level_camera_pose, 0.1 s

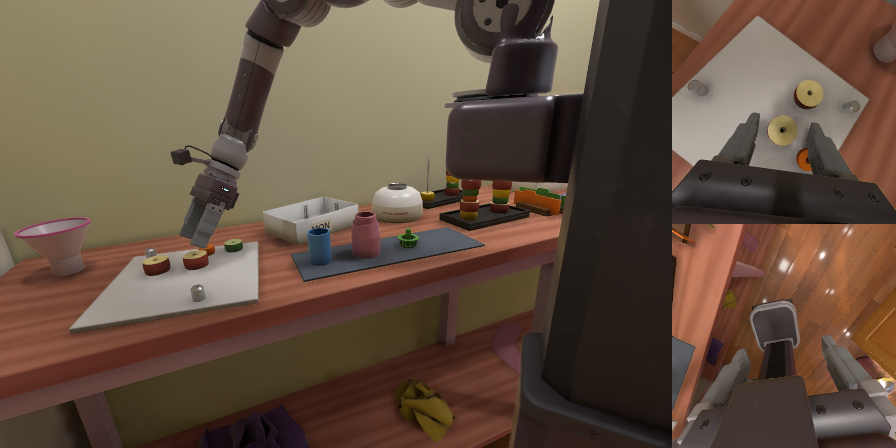R 623 33 551, 0 100 0, 87 0 -49, 94. L -291 209 599, -42 83 -36, -66 -1 75, 61. Base. Camera 1141, -2 31 95, 100 5 0
R656508388500600500587500451094 L427552400458583464434499575061 B500500500

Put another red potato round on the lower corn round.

L427553400
